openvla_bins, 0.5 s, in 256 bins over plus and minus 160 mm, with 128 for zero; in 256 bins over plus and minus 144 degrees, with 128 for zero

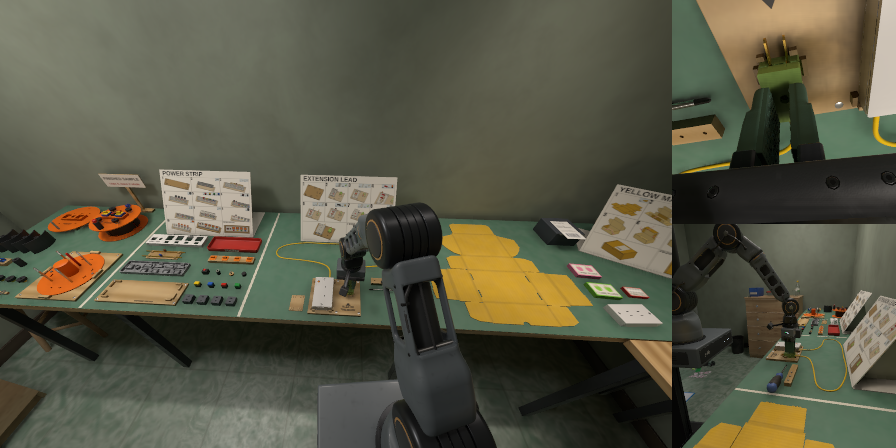R 52 214 816, 0 76 65, -100 -6 7, 12. Base. Camera 745, 0 -76 -66

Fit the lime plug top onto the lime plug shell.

128 135 132 128 128 128 33 128 128 128
